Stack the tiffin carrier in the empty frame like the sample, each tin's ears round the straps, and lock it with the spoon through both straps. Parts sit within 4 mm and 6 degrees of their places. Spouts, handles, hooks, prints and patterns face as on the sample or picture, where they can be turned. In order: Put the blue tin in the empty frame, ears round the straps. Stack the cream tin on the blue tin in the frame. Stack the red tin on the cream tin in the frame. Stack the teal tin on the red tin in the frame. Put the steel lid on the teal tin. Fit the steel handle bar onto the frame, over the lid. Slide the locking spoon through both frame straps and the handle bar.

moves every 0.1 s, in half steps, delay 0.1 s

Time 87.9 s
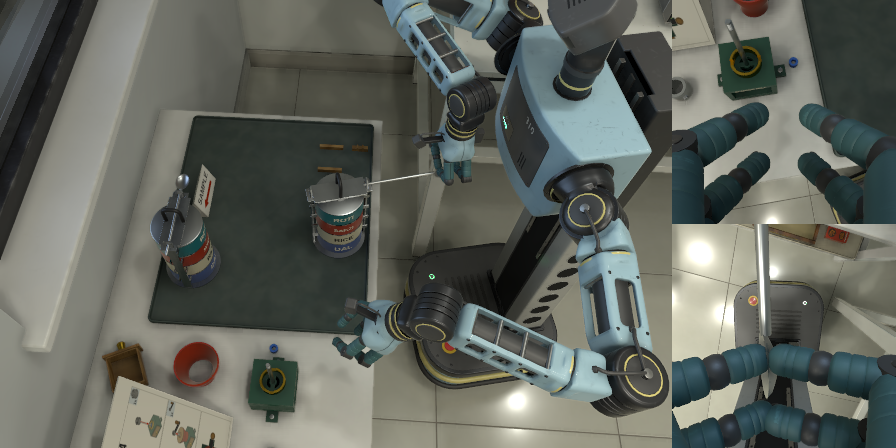C560 R555767435494600500479499598000t519486608i519500607m481496603r481487607e529701505 L506756340444582513524500597018t518517631i519483631m481483631r481517631e608729313

R416500485
R414498485
R416498485
R427498489
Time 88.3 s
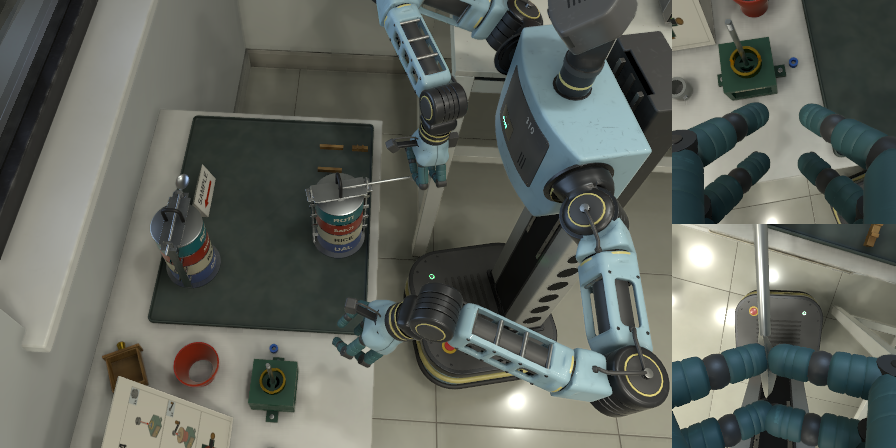C560 R541767432494600500479499598000t519485608i519500607m481496603r481487607e529703506 L506756340444582513524500597018t518517631i519483631m481483631r481517631e609728313

R440500491
R453500492
R461500494
R464498496
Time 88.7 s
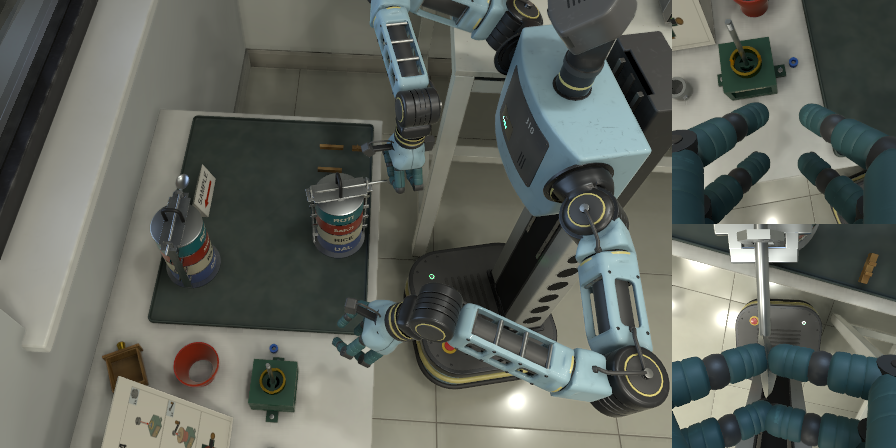C560 R531767430494600500480499598000t519485608i519500607m481496603r481487607e528705506 L506756340444582513524500597018t518517631i519483631m481483631r481517631e609728313

R469498496t500511494i500483473
R479498498
hold
R497500501
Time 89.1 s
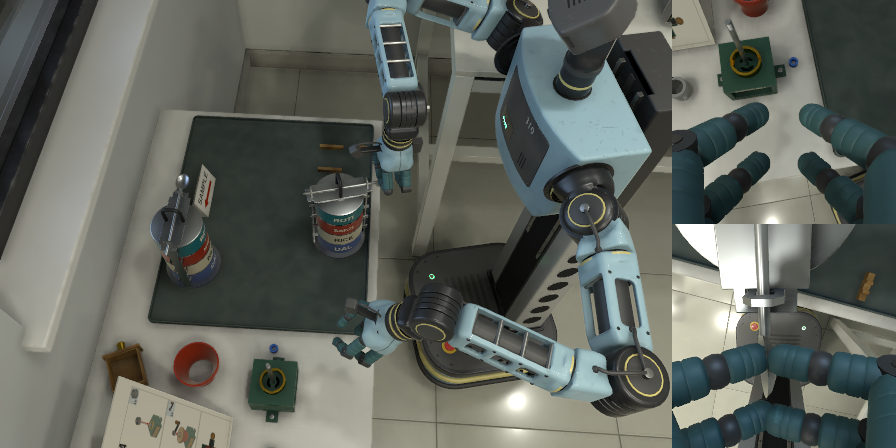C560 R526767429493600500479499598000t519486608i519500607m481496603r481487607e528705506 L506756340444582513524500597018t518517631i519483631m481483631r481517631e609728313

Rt500508496i500485481m500491492r500513489
R501500503t500503499i500494494m500497498r500505497
Rt500499500i500501500m500501500r500499500
Rt500497500i500503500m500503500r500497500
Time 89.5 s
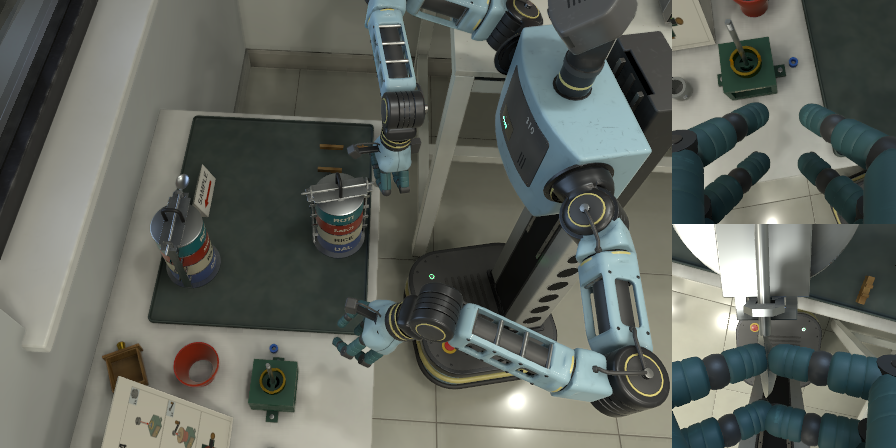C560 R526767429493600500479499598000t519485608i519500607m481497604r481486608e528705506 L506756340444582513524500597018t518517631i519483631m481483631r481517631e609728313

Rt500497500i500503500m500503500r500500499
Rr500502499
Rr500503499
Ri500503500m500503501
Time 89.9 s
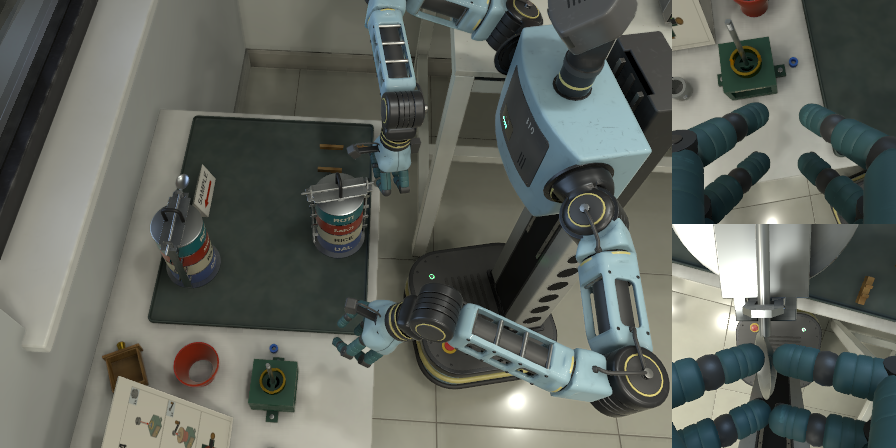C560 R526767429493600500479499598004t519482608i519503607m481499604r481485608e528705506 L506756340444582513524500597018t518517631i519483631m481483631r481517631e609728313

Rt500503500i500511501m500512503r500501500
Rt500504501m500513504r500500501
Rt500503501
Ri500504501m500506502r500499501
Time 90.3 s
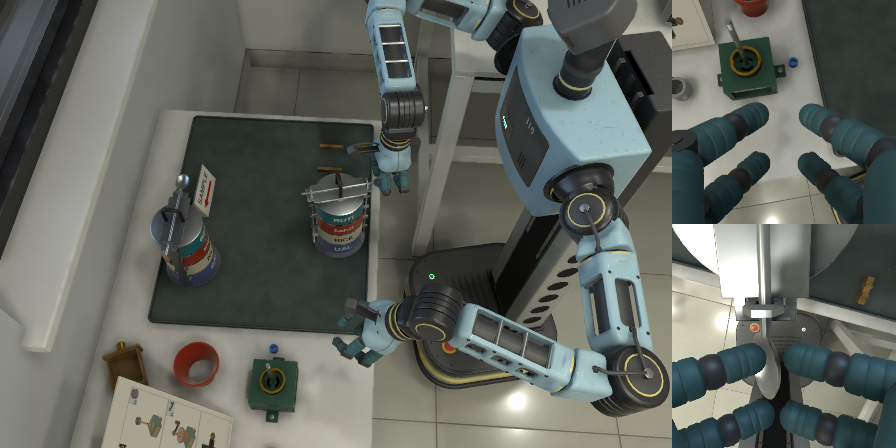C560 R526767429493600500480499598010t519485609i519511608m481510607r481486608e528705506 L506756340444582513524500597018t518517631i519483631m481483631r481517631e609728313

hold
hold
Ri500501500m500501501
Rm500501501
R503498504i500501500
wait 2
R509494491499502502500
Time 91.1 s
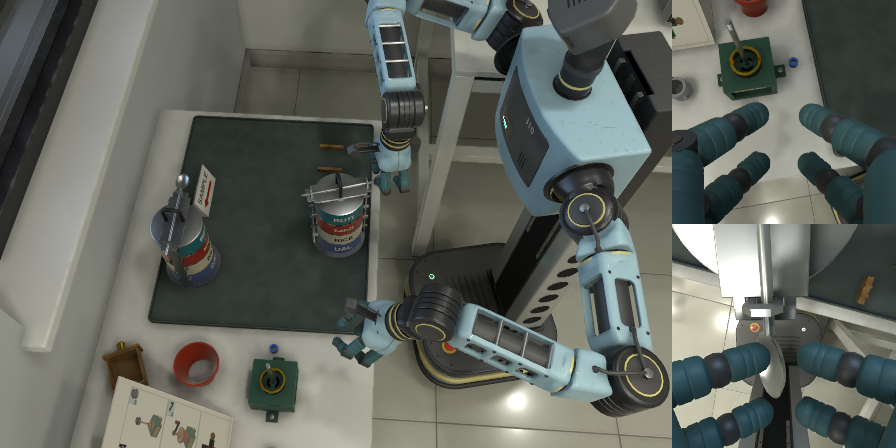C560 R526767429493600500480499598013t519486609i519515609m481514609r481486609e528705506 L506756340444582513524500597018t518517631i519483631m481483631r481517631e609728313

R517492484497502505500
R519492494494500517500t500502499i500497499m500497499r500503499
R514494512492500530500t500501500i500499500m500499500r500500501
R506498532491500536500t500502499i500497498m500497498r500503499
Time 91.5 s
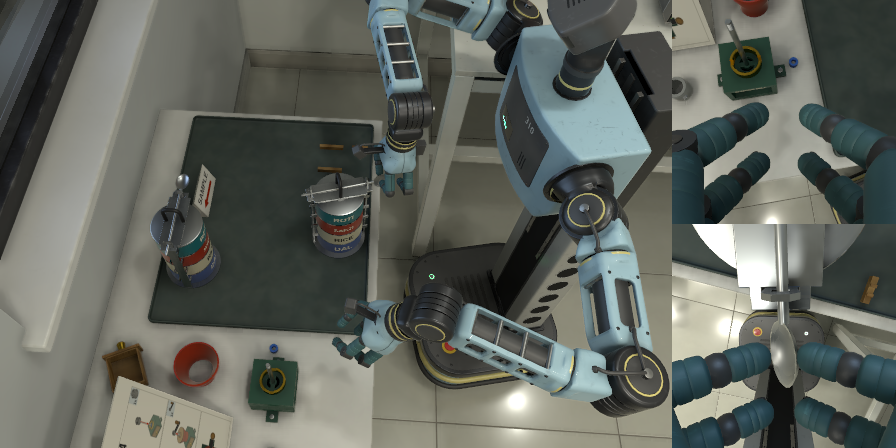C560 R528766427488599498480500598011t519486609i519514609m481513609r481487608e528704504 L506756340444582513524500597018t518517631i519483631m481483631r481517631e609728313

R502502541490500538500t500500501i500500501m500500501r500500501
R500500531491500536500
R500498513493500537500m500501501
R500496487493500537500e508472470
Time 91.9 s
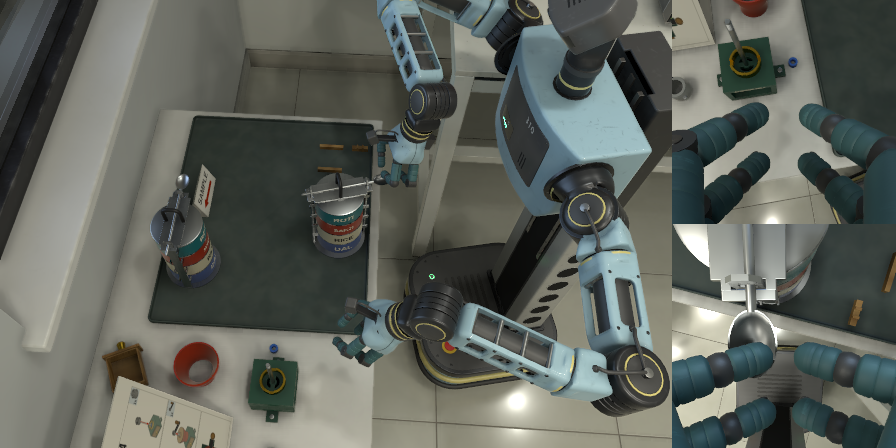C560 R527766432466594493480500598010t519487609i519513609m481513609r481487609e530700510 L506756340444582513524500597018t518517631i519483631m481483631r481517631e609728313

R499500466494500535500
R498500468494500526500
hold
hold
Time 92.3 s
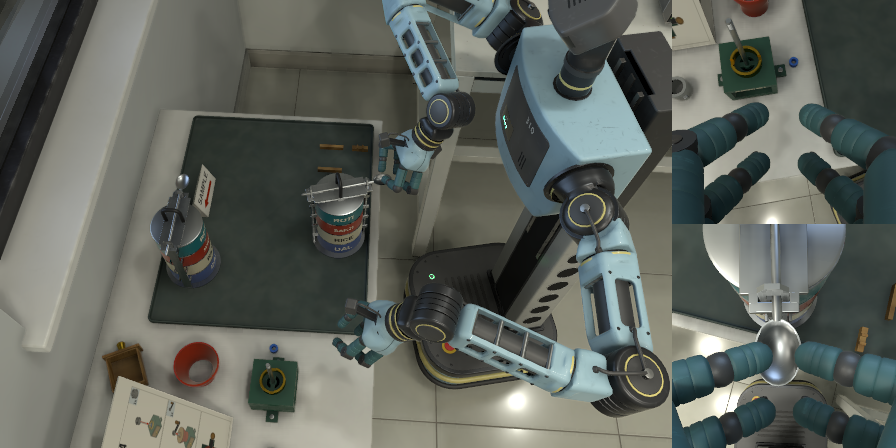C560 R527766428452587490480500598010t519487610i519513609m481513609r481487609e531697504 L506756340444582513524500597018t518517631i519483631m481483631r481517631e609728313

hold
hold
hold
R504504502490498497500t500502499i500498499m500498499r500502499
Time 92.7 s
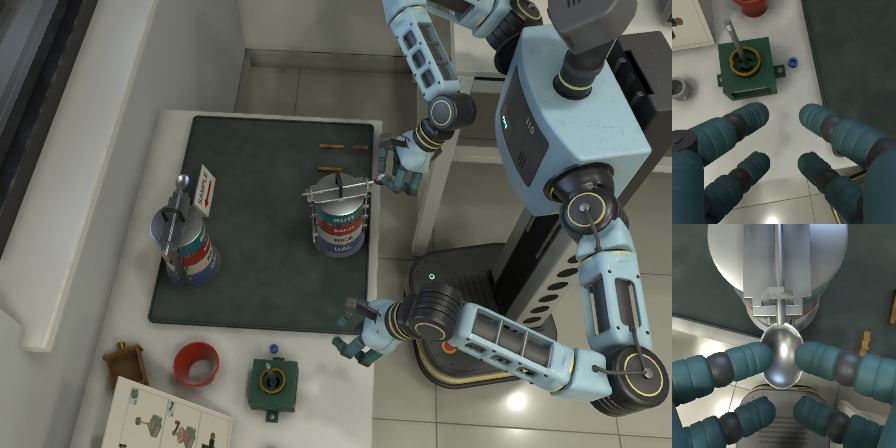C560 R526766428451586490480501598010t519487610i519513609m481513609r481487609e531697503 L506756340444582513524500597018t518517631i519483631m481483631r481517631e609728313

R504508502482498496500t500504498i500495497m500495497r500505497
R503510504482500496500t500502499i500497499m500498499r500502499
R503510504t500503498i500495497m500495497r500505497
R504508497t500500501i500501502m500501502r500499502
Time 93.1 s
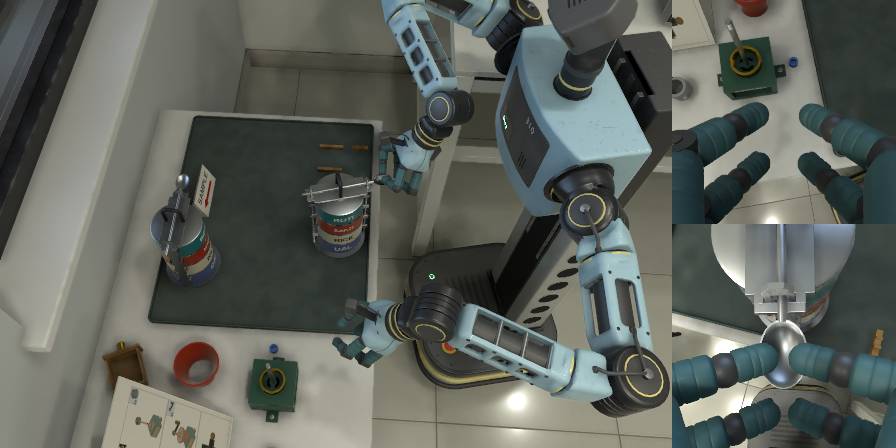C560 R526767427453586483480509598004t519490608i519510608m481510607r481490607e530699507 L506756340444582513524500597018t518517631i519483631m481483631r481517631e609728313

R506506492i500501502
R505502489i500502502m500502502
R504502491502500501500t500498501
R501502498514500503500i500502501r500499500
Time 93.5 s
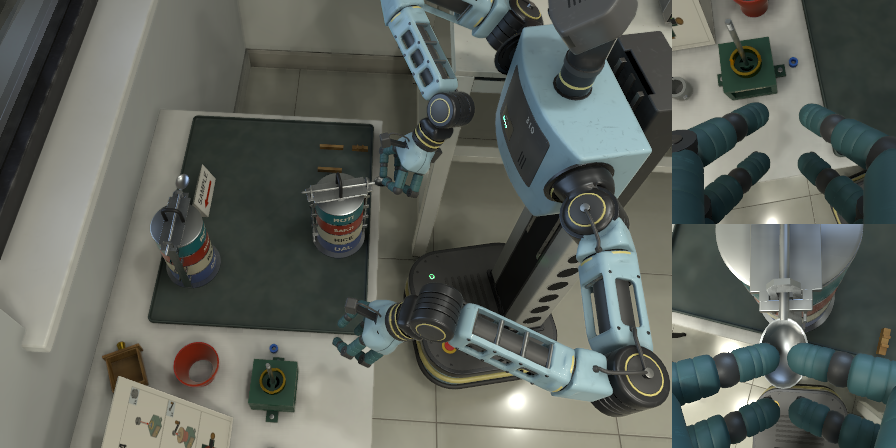C560 R527767426453586482480509598003t519490608i519510608m481510609r481490609e530699506 L506756340444582513524500597018t518517631i519483631m481483631r481517631e609728313

R500502504526500506500t500498501i500502502
R501502507524500505500
Ri500503503
R499498506t500499502
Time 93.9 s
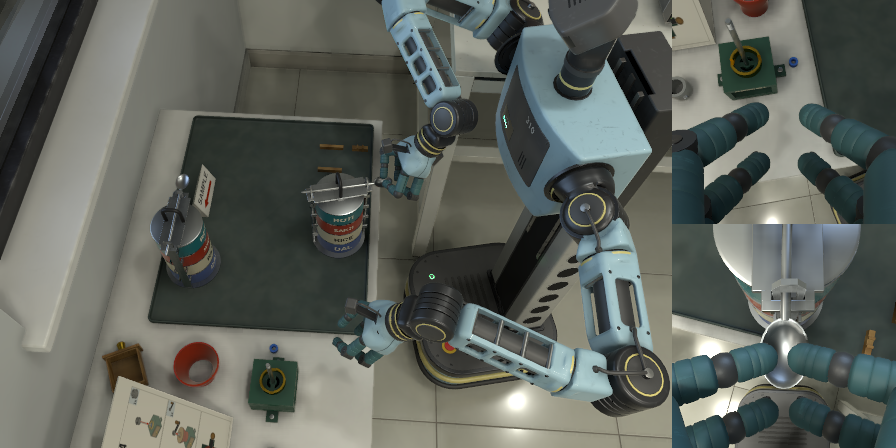C560 R527767426450586491480498598004t519489608i519510608m481511609r481489609e530698501 L506756340444582513524500597018t518517631i519483631m481483631r481517631e608728313

R499494506
R500490504496500498500i500503503
R501488503492500498500t500499501i500503502
R502490501i500501500
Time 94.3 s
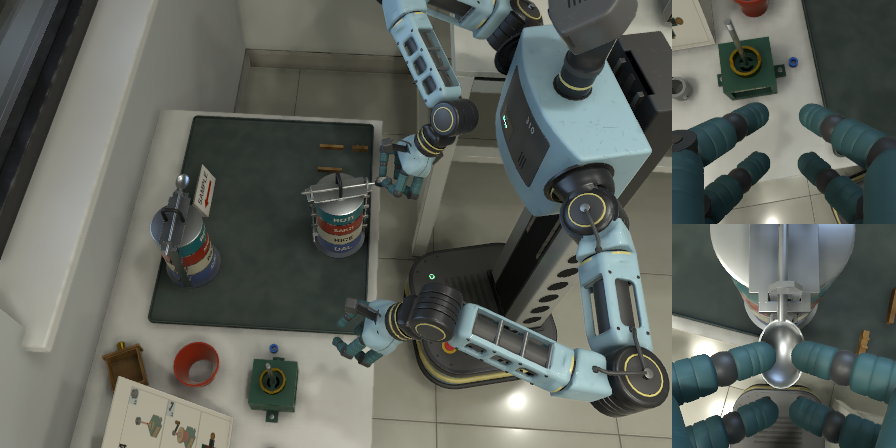C560 R527767427451587492480498598008t519488610i519512610m481511609r481489609e530697500 L506756340444582513524500597018t518517631i519483631m481483631r481517631e608728313

Rt500501499i500499499
Rt500501499
Ri500498499
Ri500499499
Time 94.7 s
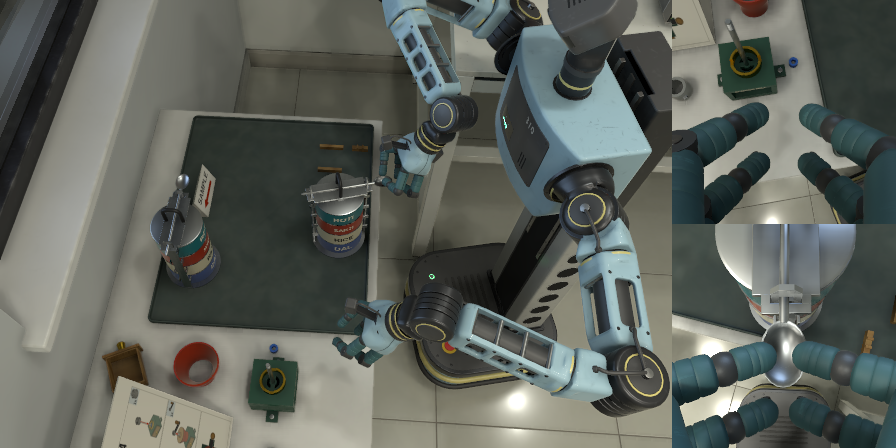C560 R527766426451587490480500598007t519489609i519512610m481511609r481489609e531697502 L506756340444582513524500597018t518517631i519483631m481483631r481517631e609728313

R501498503
hold
hold
hold
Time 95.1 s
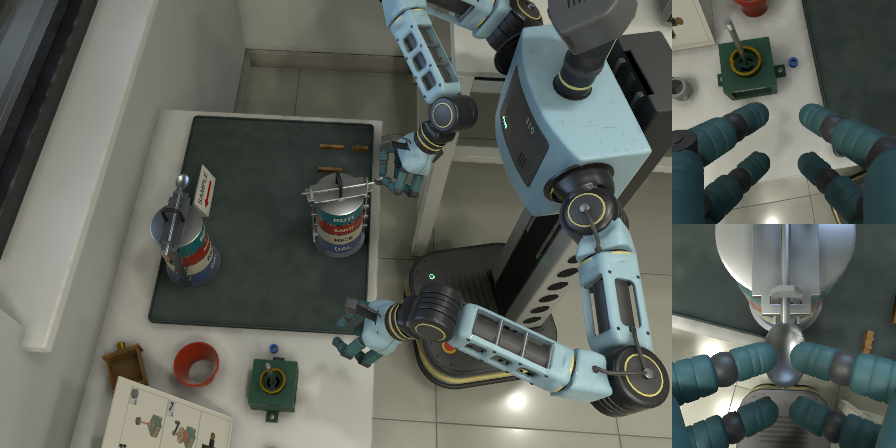C560 R527766426451587490480500598006t519489609i519511609m481511609r481489609e531697502 L506756340444582513524500597018t518517631i519483631m481483631r481517631e609728313

hold
hold
R502504505504500500500
R501508507508500502500
R502510505
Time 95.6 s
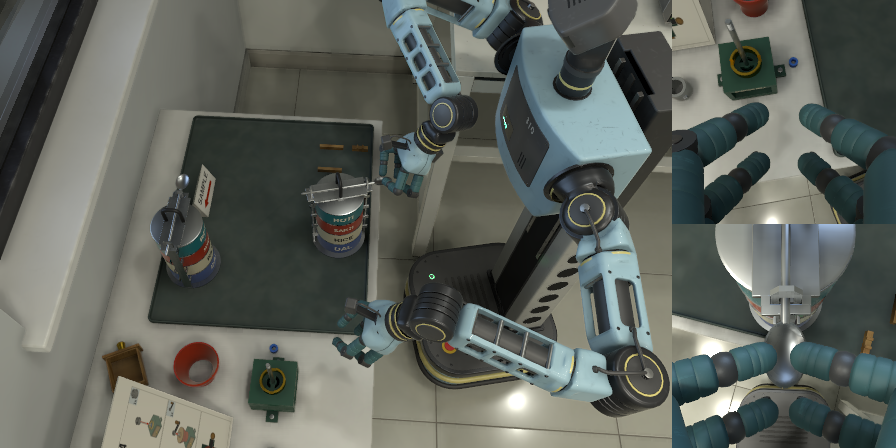C560 R527766427451587491480499598006t519489609i519511609m481511609r481489609e531697501 L506756340444582513524500597018t518517631i519483631m481483631r481517631e609728313

R503510504
R502508501
R502506501
hold
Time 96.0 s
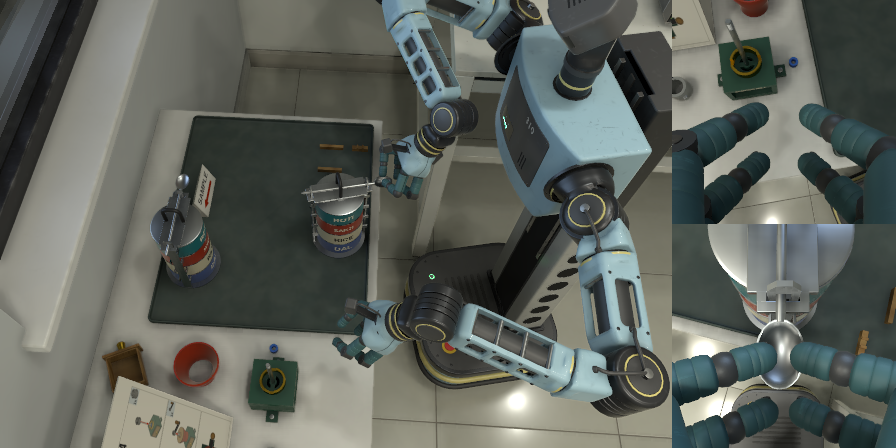C560 R527767427450586493480497598006t519489609i519511609m481511609r481489609e530697500 L506756340444582513524500597018t518517631i519483631m481483631r481517631e609728313

hold
R504494502
R505482503
R517458506499500502500
R531436509496502503500t500494500i500506500m500506500r500494500
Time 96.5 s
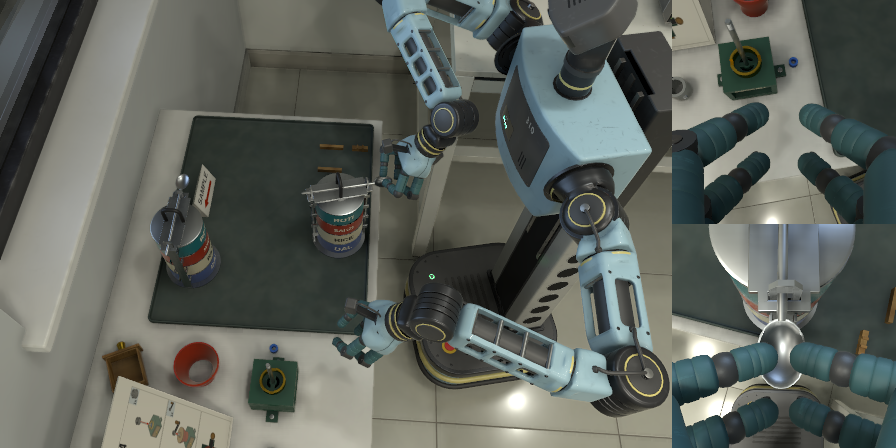C560 R527766427450587493480497598006t519489609i519511609m481511609r481489609e531696500 L506756340444582513524500597018t518517631i519483631m481483631r481517631e608728313

R545418513496502505500t500484502i500516502m500516502r500484502
R554412513495500506500t500474512i500528515m500529515r500472515e526454515
R549424513495500506500t500469520i500532521m500533521r500468521e525458512
R539442510496500505500t500461518i500541518m500541518r500459518
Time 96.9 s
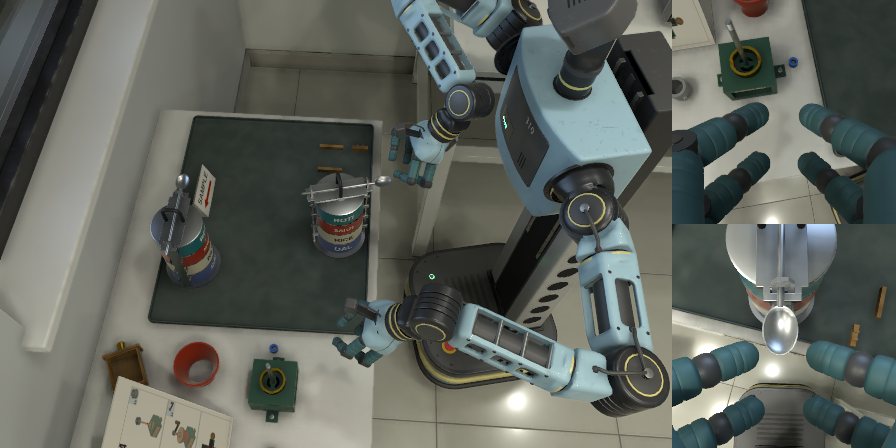C560 R533755428448585491481498598032t519475613i519524613m481523613r481476613e533692502 L506756340444582513524500597018t518517631i519483631m481483631r481517631e609728313

R525464508t500473510i500528510m500528510r500472510
Rt500485503i500518503m500518503r500482503
Rt500493500i500509500m500509500r500491500
hold
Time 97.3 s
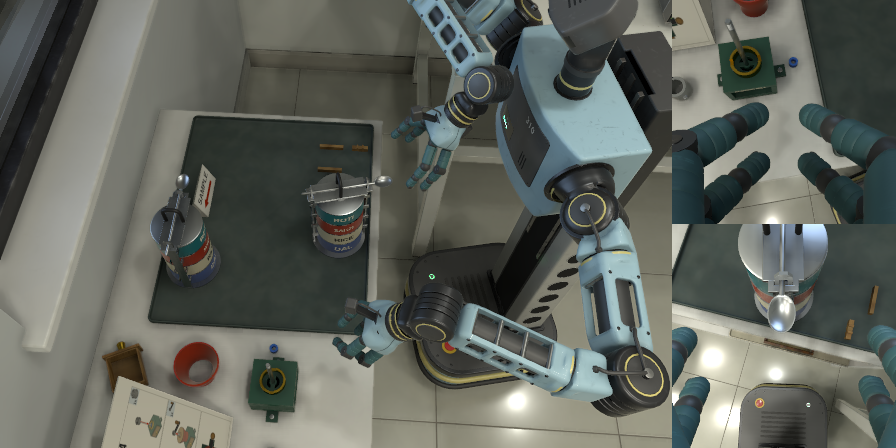C560 R537748429447584490481500598107t519438631i519561631m481561631r481439631e536688503 L506756340444582513524500597018t518517631i519483631m481483631r481517631e608728313

hold
hold
hold
hold
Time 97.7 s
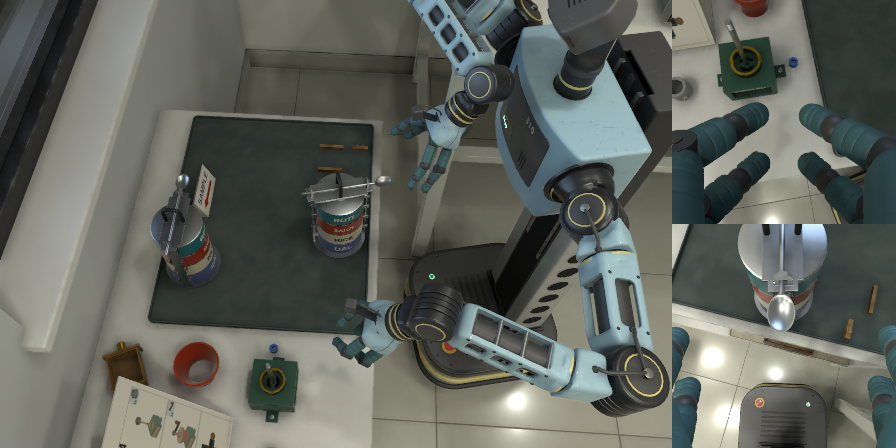C560 R538748429447584490481500598112t519434631i519566631m481566631r481434631e536687503 L506756340444582513524500597018t518517631i519483631m481483631r481517631e608728313

hold
hold
hold
hold
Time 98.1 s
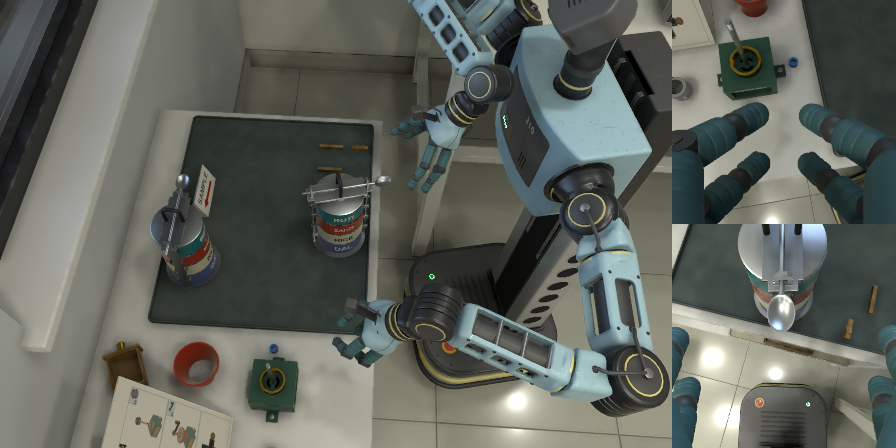C560 R537748429447584490481500598112t519434631i519566631m481566631r481434631e536687503 L506756340444582513524500597018t518517631i519483631m481483631r481517631e608728313

done
